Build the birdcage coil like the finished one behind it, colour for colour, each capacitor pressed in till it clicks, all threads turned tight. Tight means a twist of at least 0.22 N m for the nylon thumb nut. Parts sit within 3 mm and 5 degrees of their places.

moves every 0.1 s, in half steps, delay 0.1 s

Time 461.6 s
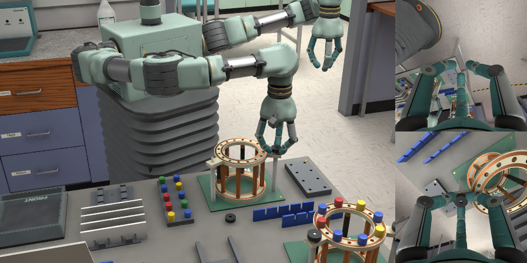C528 R544645501500600500450500587022t500481646i516509646m484510646e474589490 L591615573500600500591500541022t500519647i516490646m484491647e594586637

R497496503500634500500
R497496503500634500500
R497496503500634500500
R497496503499636499500t500509496i487495494m512493494
R496496502499634499500t500508496i489496495m510494495
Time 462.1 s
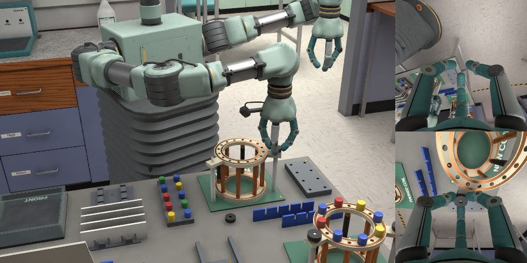C528 R544645501500600500549500587022t500480646i516509646m483509646e475594490 L591615573500600500591500541022t500519647i516490646m484491647e594586637

R497496500499634499500t500509496i488495494m511493494
R497496500501634499500t500511495i487494493m514492493
R497496500501636499500i486493493m515491492e509530505
R496496502501636499500t500508496i489495495m511493494
R496496502500628500500e513532510
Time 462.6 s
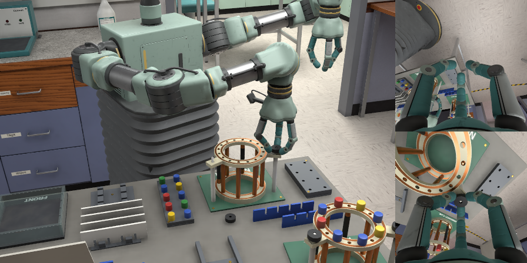C528 R544645501500600500600500502022t500481646i516509646m483510646e475600490 L591615574500600500591500541022t500519647i516490646m484491647e594586637

R496496502500588500500
R496496502500544500500m512492494
Rt500509497i488494494
hold
hold
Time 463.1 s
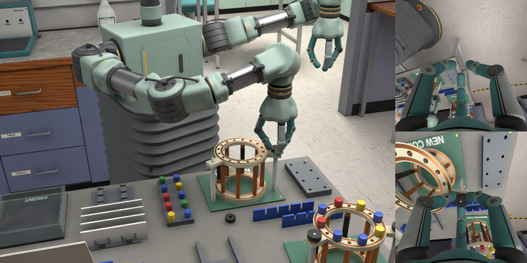C528 R544645501500600500589500454023t500481646i516510646m483510646e476603491 L591615573500600500591500541022t500519647i516490646m484491647e594586637

R496496502500496500500t500504498i494497497m507496497
R497496500500488500500t500500499i500499500m501500500
R497496500500450500500t500498500i501500500m499501500
R496496502500408500500t500497500i502501500m498501500
R496496502500376500500t500496500i503502500m497502500
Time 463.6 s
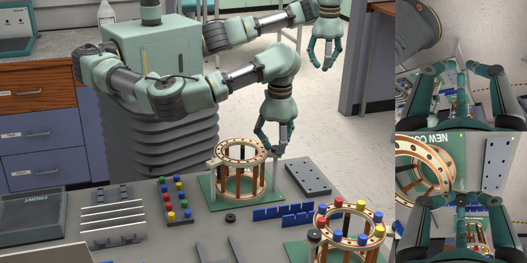C528 R544645501500600500598500479027t500479646i517511646m481511647e476601490 L591615574500600500591500541022t500519647i516490646m484491647e594586637

R496498502500366500500
R497498500500366500500t500499500i503501500m498502500e503482503
R497498500500366500500t500499500i503501500m498501500
R497498500500366500500t500499501
R497496500500364500500t500498501i502501500
